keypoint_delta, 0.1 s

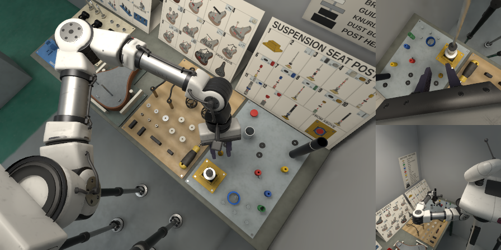R 43 641 111, 8 87 -48, -99 1 -14, 35. Base. Camera 790, -9 95 31, 100 9 0

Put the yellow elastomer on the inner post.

R545515507518495502521495487
